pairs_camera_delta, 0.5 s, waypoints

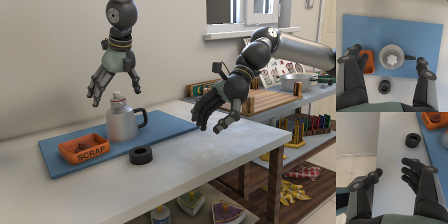R 105 30 598, -58 79 -20, -57 -22 79, 44, tips 0 -32 145, 23 30 147, 0 30 147, -23 30 147. L -153 -57 705, -18 78 60, 82 -22 53, 117, tips 0 71 147, 23 -74 146, 0 -64 150, -23 -74 146. Base. Camera 293, -8 -95 -29

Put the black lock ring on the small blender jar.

R: position x=+0 y=+0 z=+0 rotation rx=+0.1 ry=+0.0 rz=+0.1 grip=+1 thumb thumb_x=+0 thumb_y=+1 thumb_z=+0 index index_x=+0 index_y=+0 index_z=+0 middle middle_x=+0 middle_y=+0 middle_z=+0 ring ring_x=+0 ring_y=+0 ring_z=+0 | L: position x=-3 y=-12 z=-7 rotation rx=+0.0 ry=-1.2 rz=-1.1 grip=-4 thumb thumb_x=+0 thumb_y=-5 thumb_z=-3 index index_x=+0 index_y=+11 index_z=+0 middle middle_x=+0 middle_y=+2 middle_z=-4 ring ring_x=+0 ring_y=+11 ring_z=+0 | base forward=+0 left=+0 turn_left=+0.0
